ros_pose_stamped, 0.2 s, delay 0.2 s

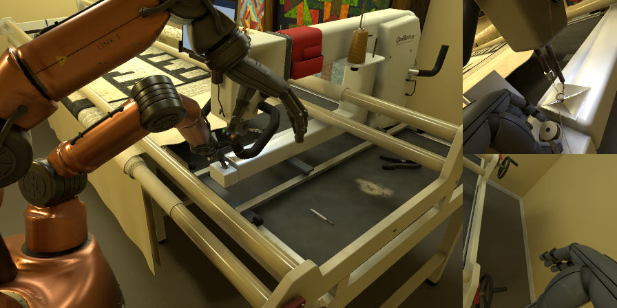R 525 34 557, 0 0 -100, 100 0 0, 81, tips 13 -10 103, 18 89 104, 3 90 105, -11 90 102. L 372 570 143, 35 16 -92, 29 -96 -6, 19, tips 13 -17 104, 13 -61 105, 6 -36 59, -8 -34 52. Camera 539 -437 800, -12 84 -52, 99 13 -1
right_pose: {position: {x: 0.5245, y: 0.0345, z: 0.5571}, orientation: {x: -0.707, y: -0.707, z: 0.000, w: 0.000}}
right_gripper: {position: 0.0806}
right_thumb: {thumb_x: 0.0125, thumb_y: -0.0103, thumb_z: 0.1033}
right_index: {index_x: 0.0178, index_y: 0.0890, index_z: 0.1043}
right_middle: {middle_x: 0.0033, middle_y: 0.0896, middle_z: 0.1053}
right_ring: {ring_x: -0.0106, ring_y: 0.0899, ring_z: 0.1022}
left_pose: {position: {x: 0.3724, y: 0.5698, z: 0.1426}, orientation: {x: -0.971, y: -0.138, z: -0.187, w: 0.057}}
left_gripper: {position: 0.0193}
left_thumb: {thumb_x: 0.0132, thumb_y: -0.0166, thumb_z: 0.1040}
left_index: {index_x: 0.0128, index_y: -0.0608, index_z: 0.1049}
left_middle: {middle_x: 0.0057, middle_y: -0.0361, middle_z: 0.0587}
left_ring: {ring_x: -0.0084, ring_y: -0.0342, ring_z: 0.0521}

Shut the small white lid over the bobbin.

right_pose: {position: {x: 0.5244, y: 0.0346, z: 0.5572}, orientation: {x: -0.707, y: -0.707, z: 0.000, w: 0.000}}
left_pose: {position: {x: 0.3692, y: 0.5654, z: 0.1562}, orientation: {x: -0.971, y: -0.138, z: -0.187, w: 0.056}}
left_gripper: {position: 0.0430}
left_thumb: {thumb_x: 0.0132, thumb_y: 0.0023, thumb_z: 0.1050}
left_index: {index_x: 0.0127, index_y: -0.0804, index_z: 0.1054}
left_middle: {middle_x: 0.0057, middle_y: -0.0362, middle_z: 0.0620}
left_ring: {ring_x: -0.0084, ring_y: -0.0341, ring_z: 0.0539}
